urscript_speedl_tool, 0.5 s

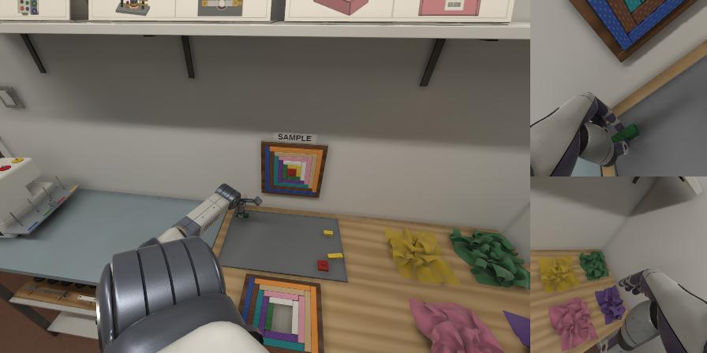R 448 217 224, 0 100 0, 86 0 52, 96, tips 15 -12 123, 21 106 124, 4 106 125, -13 107 122, -28 104 102. L -97 695 697, 1 100 5, -14 5 -99, 4, tips 16 -33 124, 16 -61 125, 7 -44 67, -10 -40 60, -21 -40 54. Base. Camera 739, 0 58 81, 100 0 0

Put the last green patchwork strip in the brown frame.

speedl(in_tool([0.000, 0.000, 0.000, 0.00, 0.00, 0.00]), a=5) # right
rq_move(0) # right
set_thumb([0.000, 0.000, 0.000]) # right
set_index([0.000, 0.000, 0.000]) # right
set_middle([0.000, 0.000, 0.000]) # right
set_ring([0.000, 0.000, 0.000]) # right
set_little([0.000, 0.000, 0.000]) # right
speedl(in_tool([0.084, 0.161, -0.039, -0.01, 0.03, 0.00]), a=5) # left
rq_move(255) # left
set_thumb([0.000, 0.000, 0.000]) # left
set_index([0.000, 0.000, 0.000]) # left
set_middle([0.000, -0.002, -0.007]) # left
set_ring([-0.002, -0.003, -0.006]) # left
set_little([0.000, -0.002, -0.004]) # left
set_base([0.000, 0.000, 0.000])
